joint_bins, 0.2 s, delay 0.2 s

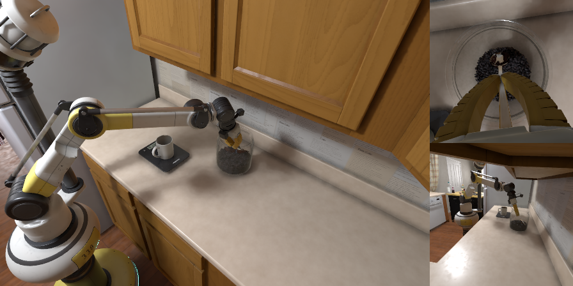R joints -35 44 100 13 71 145, 646 492 134, 15 36 -92, 93 -38 1, 1. Torso joints 79. Camera 758 -355 859, -18 75 -64, 97 25 2

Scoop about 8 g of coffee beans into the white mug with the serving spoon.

132 116 136 141 116 119 0 128
